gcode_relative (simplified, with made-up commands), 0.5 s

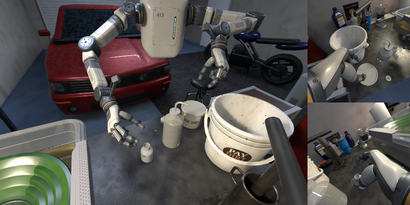R 579 -174 130, 34 81 -47, 94 -33 11, 65, tips 15 7 124, 24 87 126, 6 87 126, -10 40 66, -21 40 59. L 408 125 234, 5 -46 -89, -96 -27 9, 31, tips 15 -15 125, 15 -79 126, 6 -44 74, -10 -40 66, -22 -39 60. Camera 913 -167 497, -81 11 -58, 12 99 2

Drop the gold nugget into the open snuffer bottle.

T2 G91 G1 X-7.7 Y27.6 Z25.9 A-2.8 B-5.2 C-2.9 S30.9
